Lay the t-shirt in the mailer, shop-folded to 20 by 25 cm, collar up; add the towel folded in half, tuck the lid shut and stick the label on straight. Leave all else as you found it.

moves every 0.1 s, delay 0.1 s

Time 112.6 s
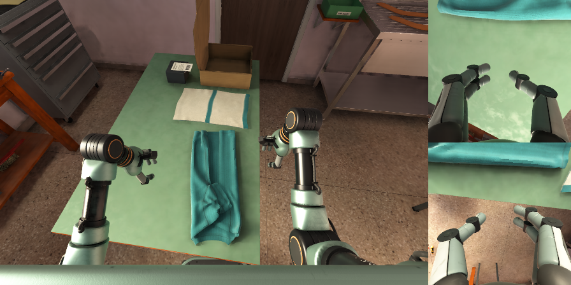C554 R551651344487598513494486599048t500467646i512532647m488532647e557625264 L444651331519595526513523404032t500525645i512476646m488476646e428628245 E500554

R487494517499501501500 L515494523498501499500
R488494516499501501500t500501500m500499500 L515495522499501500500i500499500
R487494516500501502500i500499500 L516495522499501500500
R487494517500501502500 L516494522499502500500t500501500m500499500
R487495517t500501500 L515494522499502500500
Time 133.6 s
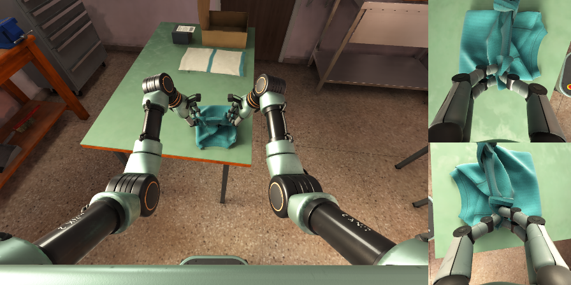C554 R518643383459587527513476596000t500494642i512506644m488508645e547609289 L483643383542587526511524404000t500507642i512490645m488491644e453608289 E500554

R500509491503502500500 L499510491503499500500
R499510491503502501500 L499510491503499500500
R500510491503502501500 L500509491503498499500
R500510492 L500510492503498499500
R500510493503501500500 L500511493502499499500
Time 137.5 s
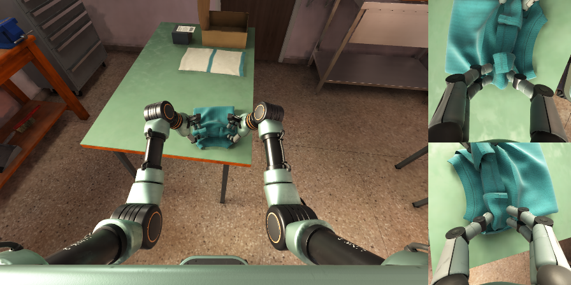C554 R517654376459583538519467592023t500479645i512520647m488520647e545618275 L482654376542583537516533407024t500521646i512480646m488480647e454618275 E500554

hold
R500499498 L501499498t500501500i500499500
R500499496500499500500 L501499496
R500499494499499500500 L500499495499501500500
R500499492497499500500 L500499493497502500500
R500499491496498500500 L500499491496502500500
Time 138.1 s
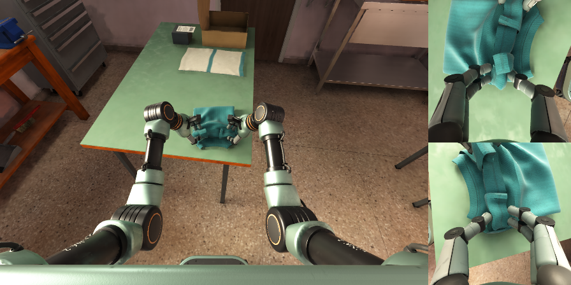C554 R517655374458583536518468593027t500477645i512522647m488522647e545619274 L483654374542584535515532406027t500523646i512478647m488478647e454618275 E500554

R499499490496497500500 L499499489496502500500
R499499489495497500500 L499499488495503500500
R500499488495498500500 L500499488495503500500
R500499489495498500500 L500499489495503500500
R500500489494497500500 L500500489494503500500
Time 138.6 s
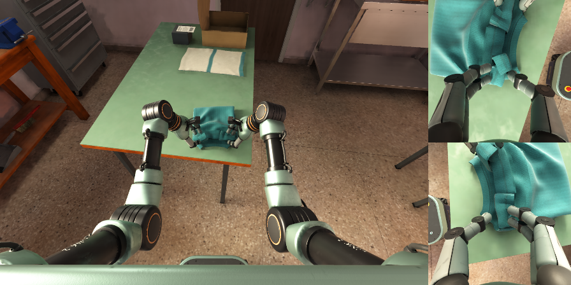C554 R517655368457586527514476596027t500477645i512522647m488522647e545619274 L483654368544586526511523403027t500523646i512478647m488478647e454619275 E500554

R500499491495497500500 L500499491495502500500
R501499493496498500500 L500499493496502500500
R501499495497498500500 L500499495496502500500
R502495497497498500500 L499496497
R504491499 L498491499498501500500
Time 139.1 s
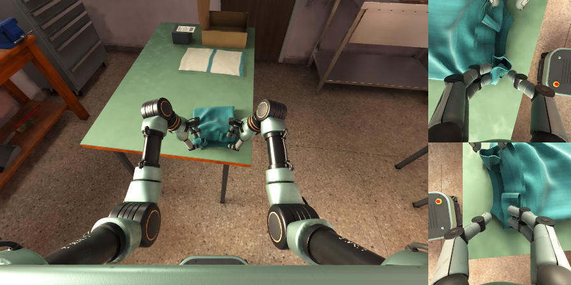C554 R517655364456588518509484598027t500477645i512522647m488522647e546618275 L483655365544588517507515401027t500523646i512478647m488478647e453618276 E500554

R505486500498499500500 L496485500498501500500
R504483500 L495482501
R504482501 L495482501499501500500
R505482502499500500500 L494483501t500501500
R505486504 L494486504
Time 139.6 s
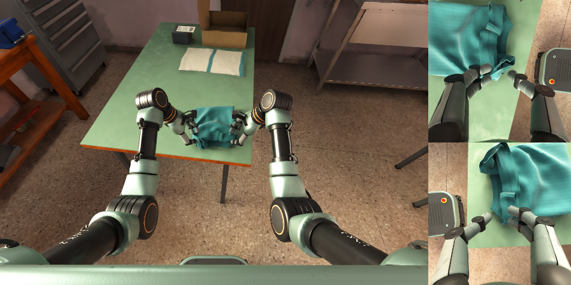C554 R520647365456588515508487599027t500477645i512522647m488522647e548617279 L480647365545588514505513401027t500523646i512478647m488478647e452616280 E500554

R504489507500500499500t500498500i500502500m500502500 L495488508500500501500t500502500i500498500m500498500
R504490514500500497500 L495490514500500503500
R505490519500500495500t500496500i500504500m500504500 L495491519500500505500t500503500i500496500m500496500
R505491524500500494500 L496492524500500506500
R505492528500500494500t500496500i500504500m500504500 L497492528500500506500t500504500i500496500m500496500
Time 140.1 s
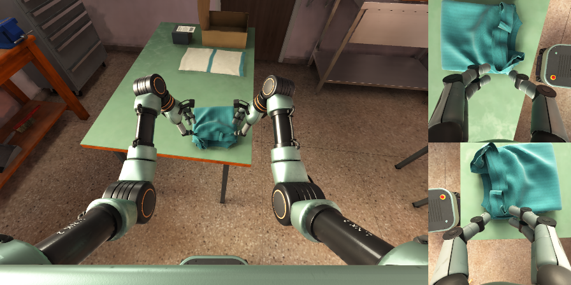C554 R523642372460591514507488599032t500475645i512524647m488524647e549611286 L477641373540591513504512401032t500525646i512476647m488476647e450611287 E500554

R505493531500500493500t500497500i500503500m500503500 L496492531500500507500i500497500m500497500
R506494531501500493500 L496494531500500507500
R503495519501500496500 L498496520501500504500
Lt500501500i500499500
hold
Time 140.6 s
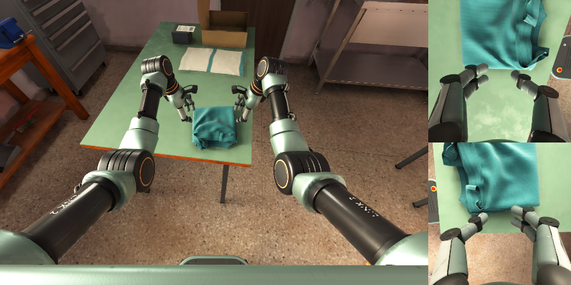C554 R525639386469594514506487599039t500471646i512528647m488528647e549598299 L475639386531594513503512401039t500529646i512473647m488472647e451597300 E500554

hold
hold
hold
R500500500
R500500500 L500499500
